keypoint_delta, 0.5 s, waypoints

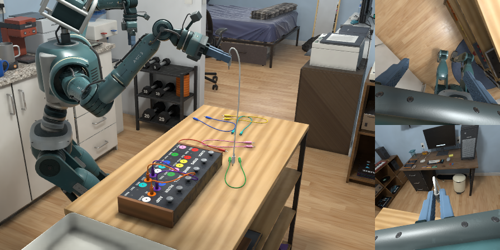R 120 320 1220, 92 37 -11, -13 1 -99, 11. L -272 468 2018, 0 100 0, 25 0 -97, 110. Base. Camera 1621, 0 41 91, 100 -1 0

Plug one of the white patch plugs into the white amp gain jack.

R501500501499501490502500511 L501501501 B482493500
